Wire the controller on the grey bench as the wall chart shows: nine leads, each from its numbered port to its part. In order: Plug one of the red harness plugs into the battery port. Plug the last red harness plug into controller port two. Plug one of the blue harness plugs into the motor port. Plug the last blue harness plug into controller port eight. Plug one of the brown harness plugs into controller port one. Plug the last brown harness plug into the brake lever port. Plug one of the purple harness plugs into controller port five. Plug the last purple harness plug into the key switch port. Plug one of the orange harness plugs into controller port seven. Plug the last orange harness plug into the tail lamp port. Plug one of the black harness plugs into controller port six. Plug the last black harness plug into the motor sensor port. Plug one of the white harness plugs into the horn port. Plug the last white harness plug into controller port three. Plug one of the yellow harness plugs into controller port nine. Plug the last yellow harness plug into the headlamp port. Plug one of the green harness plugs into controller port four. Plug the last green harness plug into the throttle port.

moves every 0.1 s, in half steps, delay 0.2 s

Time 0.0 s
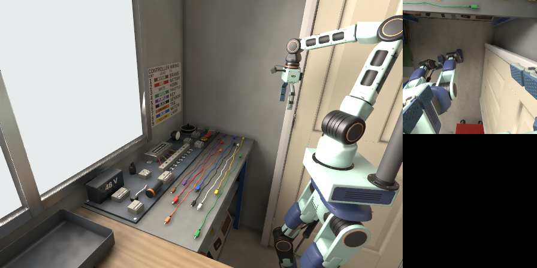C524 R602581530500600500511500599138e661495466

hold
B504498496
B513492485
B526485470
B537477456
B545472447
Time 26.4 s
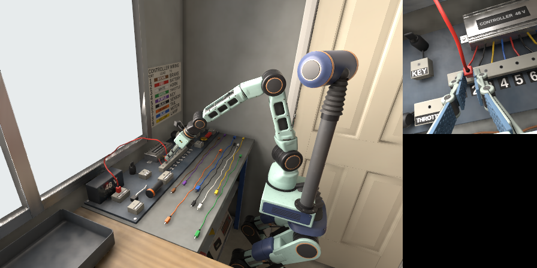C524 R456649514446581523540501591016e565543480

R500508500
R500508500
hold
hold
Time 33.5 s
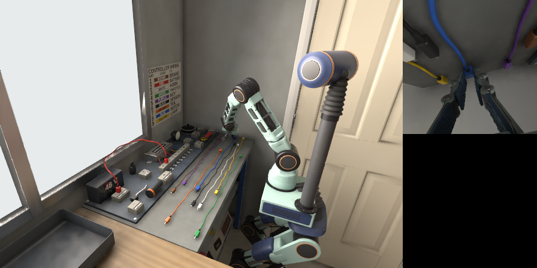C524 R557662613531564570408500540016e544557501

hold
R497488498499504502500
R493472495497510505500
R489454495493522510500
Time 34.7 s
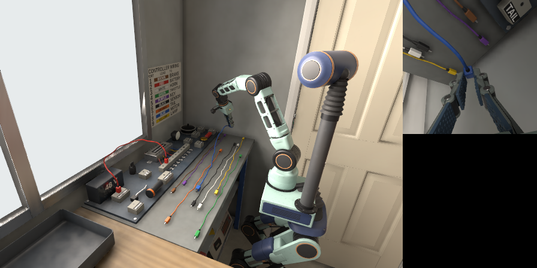C524 R548636612535588533449488585016e559551511

R460450511487552537500
R458456512488552538500
R456464514489552536500
R455470512492552536500
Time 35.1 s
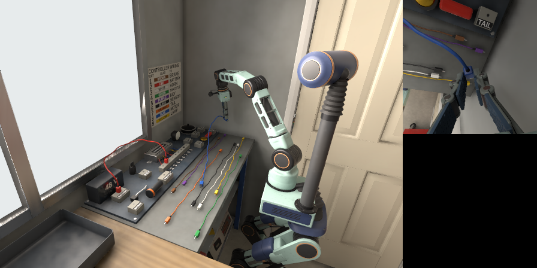C524 R539624615517598512489489599016e559557523

R454478514493552534500
R452482513496554534500
R450488512500554532500
R449490511502554528500
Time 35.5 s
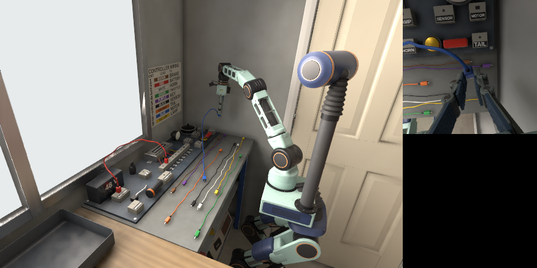C524 R529618617494600505529497596016e561561531

R445492508503556527500
R445498508505556525500
R447500507508554523500
R444504507510556517500
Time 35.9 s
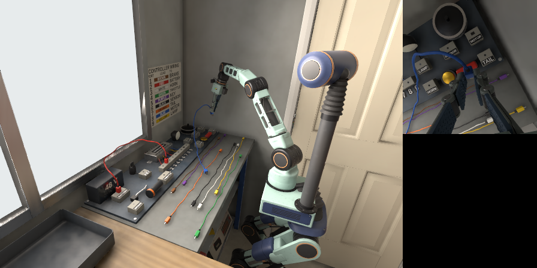C524 R517617620477596513566506575016e562559529

R443508509511558512500
R443518512513558509500e453500455
R445526516515558506500
R450536519516558501500
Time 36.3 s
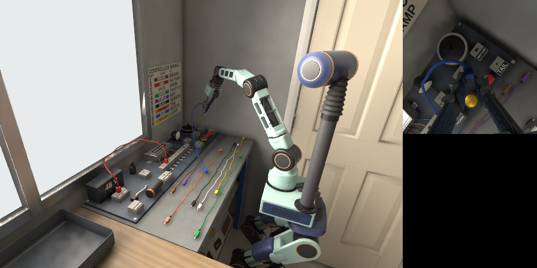C524 R505618622474592531590511542016e558556520

R457544524517558497500
R468552524517558493500
R480556525520556489500
R491558528519550487500
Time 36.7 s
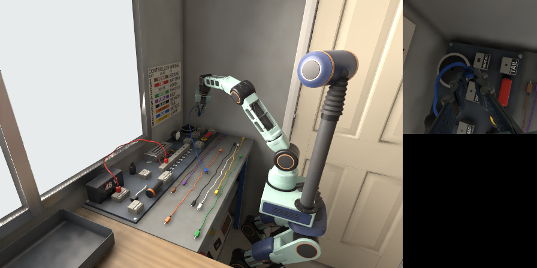C524 R495626626492587549600509501016e543562513

R497558529516544487500
R502554528512532489500
R507548525508522491500
R509536518503512495500
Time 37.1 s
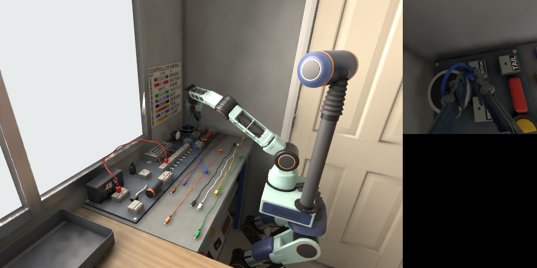C524 R493638632520579558594501467016e526581515

R505524513501504498500
R503510507
R501502503
hold
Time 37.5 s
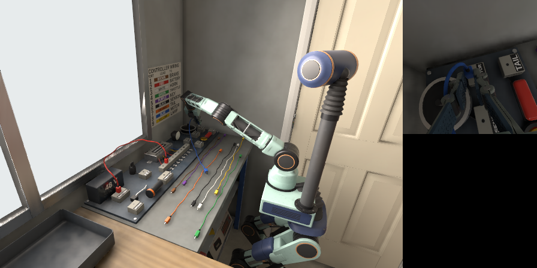C524 R494645636527577559591499459016e523591520

hold
hold
R504508501503500499500
R508518503
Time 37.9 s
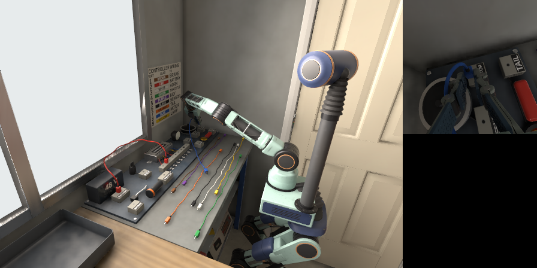C524 R494645636526577559591499460016e523591520

R507520507
R506518509
R504516505
R502512501
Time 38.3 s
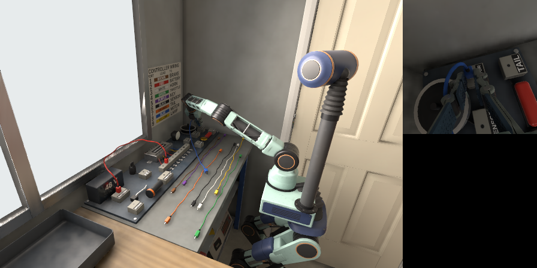C524 R496649637527576560591500460016e522592520

R500510500500500500500
hold
hold
R500516500
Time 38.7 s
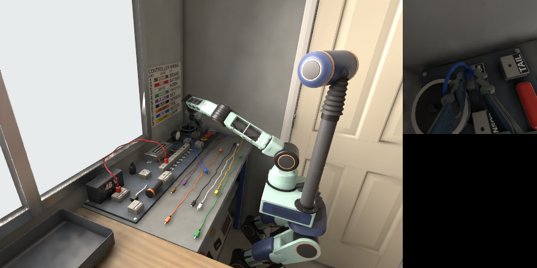C524 R496650637527575560592500460016e522593519

R500526500
R500528500
R500530500
R500530500
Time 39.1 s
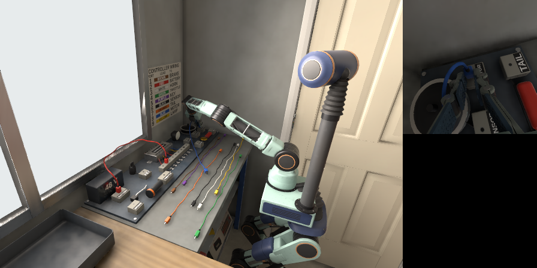C524 R496651637527575561592500460016e521593519

R500520500
R500510500
R500500500
R500498500
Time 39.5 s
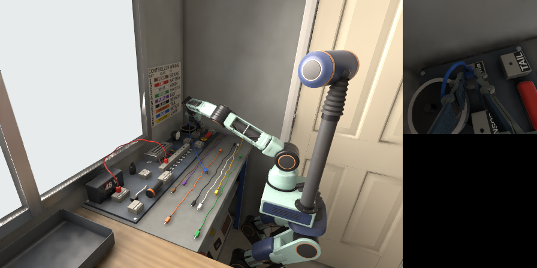C524 R496652637527575561592500460016e521593519

hold
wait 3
R498496499
hold
hold
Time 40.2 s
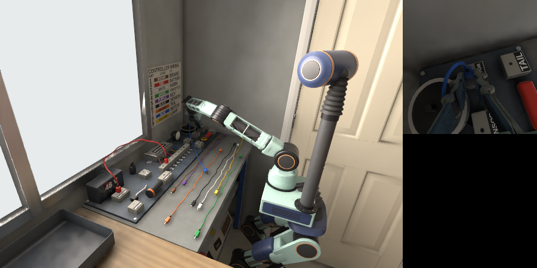C524 R496652637526576560592500460016e521593519

R499496497500500500510
hold
hold
hold
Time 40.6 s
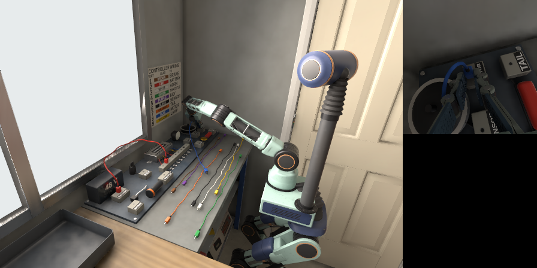C524 R495652637527576560591500460023e521593519

R498490496
R493470483
R486444468497500501500
R482420456492498504500
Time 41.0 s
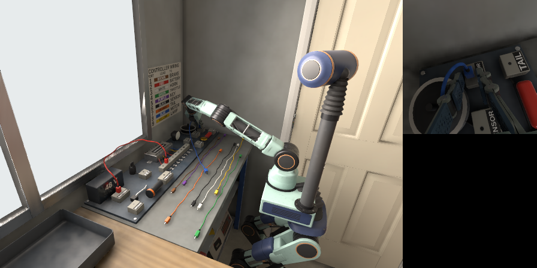C524 R495650636527576560591500460026e522591518

R484408443481498506514
R485402424468498512500
R488412409455496515500
R496428397446494518500
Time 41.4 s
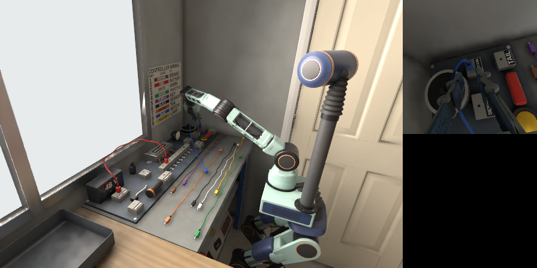C524 R492635627524580555592500461026e525584516

R502446389440492519500
R509464385440492519500
R512478382443490519500e533464498
R514488378444490517500
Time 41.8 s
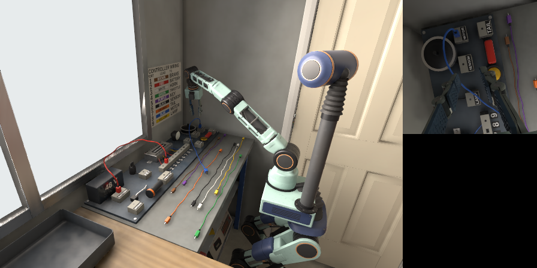C524 R490619605510597522594498465040e535576524

R513498380448490515500
R515506381451490515500
R514512378452488513500
R513524380453486511500
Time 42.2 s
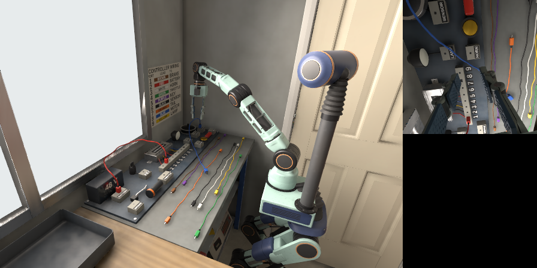C524 R492616580496599484596499472040e542566520

R511538386457486509500
R509552392458486508500
R506568400462484505500
R504584410464484502500
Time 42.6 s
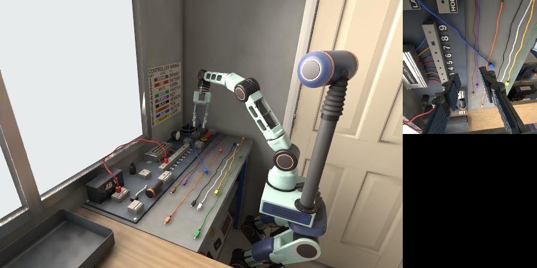C524 R495622551490586449599501483040e548558512

R504592425468486500500e465528508
R501592442476488500500
R500580458483490500500
R501560474488492499500
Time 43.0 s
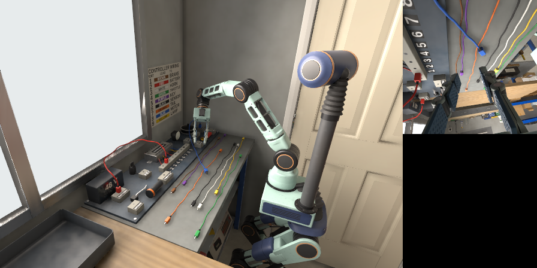C524 R496638535495572430600500493040e545560513

R502536487494496498500
R500516493
R499504497500500500500
hold
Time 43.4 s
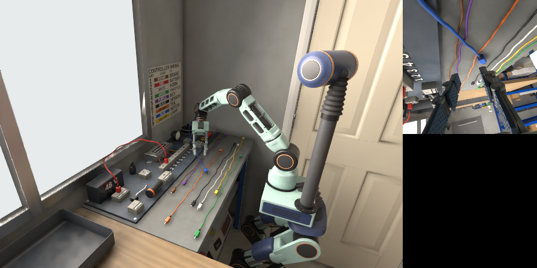C524 R496652528499564423600500499040e539566516

hold
hold
hold
R501500503
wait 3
